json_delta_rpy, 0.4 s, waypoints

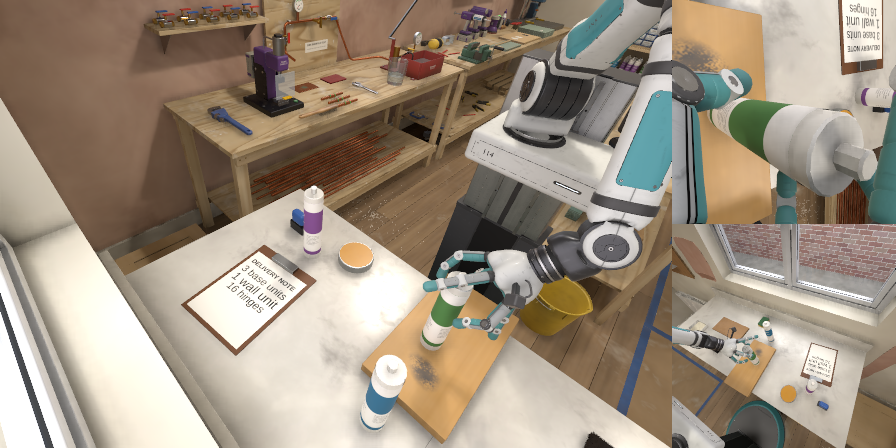R 504 96 194, 38 -53 -76, -76 -65 7, 81, tips 0 -50 147, 109 -35 133, 28 38 147, -26 41 146, -108 -35 134. Camera 957 178 708, -56 -49 -67, -71 71 7

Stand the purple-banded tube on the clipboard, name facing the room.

{"arm": {"position": {"x": -14.2, "y": 17.8, "z": 51.7}, "grip": 0.60, "thumb": {"thumb_x": 0.0, "thumb_y": -6.3, "thumb_z": -0.3}, "index": {"index_x": 3.4, "index_y": -1.6, "index_z": -3.6}, "middle": {"middle_x": 3.8, "middle_y": 6.2, "middle_z": -0.3}, "ring": {"ring_x": -5.9, "ring_y": 4.2, "ring_z": -0.3}, "little": {"little_x": -4.8, "little_y": -1.2, "little_z": -4.7}}}
